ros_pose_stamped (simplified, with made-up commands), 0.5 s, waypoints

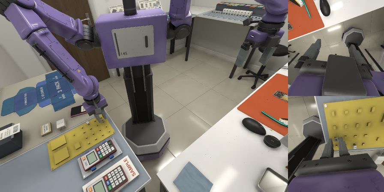R 353 -215 35, 0 0 -100, 57 -82 0, 21. L 349 472 257, 0 0 -100, 0 -100 0, 94. Base. Camera 807 -6 559, -74 3 -67, 11 99 -7
right_pose: {position: {x: 0.3535, y: -0.2146, z: 0.0345}, orientation: {x: 0.955, y: 0.298, z: 0.001, w: 0.001}}
right_gripper: {position: 0.0206}
left_pose: {position: {x: 0.3493, y: 0.4716, z: 0.2568}, orientation: {x: -1.000, y: 0.000, z: 0.000, w: 0.000}}
left_gripper: {position: 0.0940}
base: {forward: 0.0000, left: 0.0000, turn_left: 0.000}

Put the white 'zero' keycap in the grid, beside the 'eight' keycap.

right_pose: {position: {x: 0.3536, y: -0.2145, z: 0.0230}, orientation: {x: 0.955, y: 0.298, z: 0.001, w: 0.001}}
left_pose: {position: {x: 0.3490, y: 0.4717, z: 0.2566}, orientation: {x: -1.000, y: 0.000, z: 0.000, w: 0.000}}
